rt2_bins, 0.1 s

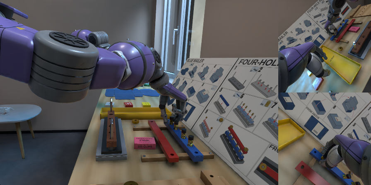R 668 30 45, 0 0 -100, 99 13 0, 21, tips 15 28 124, 24 64 125, 7 65 125, -10 41 62. L 495 247 133, 0 0 -100, -89 45 0, 36, tips 15 -21 124, 24 -72 125, 6 -72 125, -10 -40 66. Base. Camera 448 -521 247, 18 97 -19, 98 -18 4

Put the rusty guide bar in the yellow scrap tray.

0 128 128 128 128 128 128 197 128 128 128 128 128 128 128 127 128 128 128 128 128 128 128 128 128 128 160 128 128 128 128 128 128 128 128 128 128 128 128 128 128 128
